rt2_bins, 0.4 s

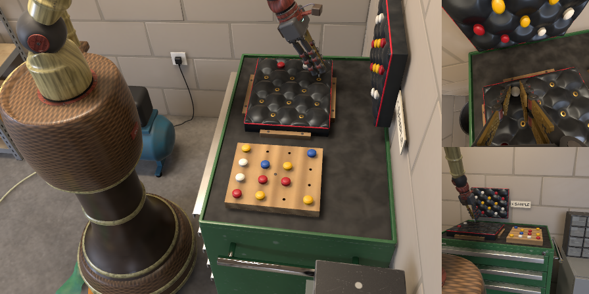R 772 164 64, 49 -9 -87, -18 -98 0, 22. Camera 769 -910 899, -20 64 -74, 98 18 -11

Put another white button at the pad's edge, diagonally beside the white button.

0 127 127 119 128 128 128 255
